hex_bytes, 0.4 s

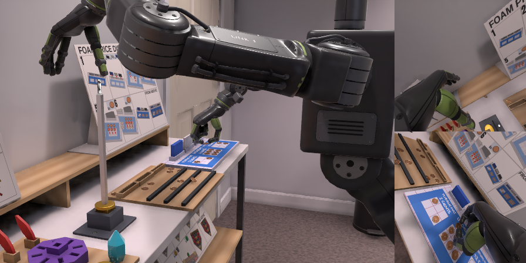R 29 352 1342, 0 100 0, -99 0 -16, 5, tips 18 32 106, 18 60 109, 7 45 65, -10 41 57, -21 41 52. L -252 70 891, 0 100 0, 95 0 -31, 96, tips 15 12 123, 21 -106 124, 4 -106 125, -13 -107 122, -28 -104 102. Base. Camera 395, 0 22 97, 100 -1 0

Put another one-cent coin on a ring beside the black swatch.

3D4593856814807582FFF8008008008008008008008008008008008008008008008047FE801800800800000800800800800800800800800800800800800800800800800800800
